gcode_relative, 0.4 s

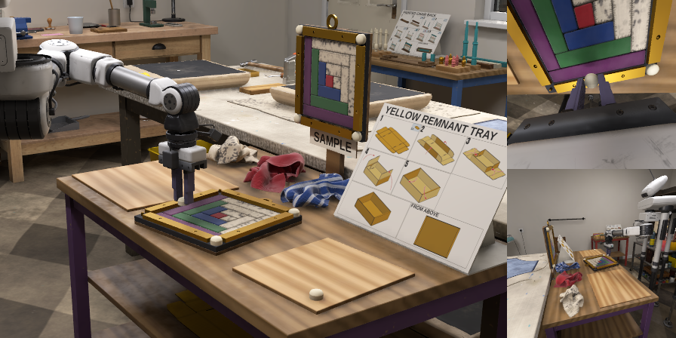R 574 89 88, 1 -1 -100, 53 -85 1, 25. Base. Camera 297 -1573 642, 25 93 -28, 97 -25 0

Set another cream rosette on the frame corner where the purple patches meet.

G91 G1 X-32.6 Y75.8 Z-13.9 A-0.1 B-0.2 C-0.2 S0.0
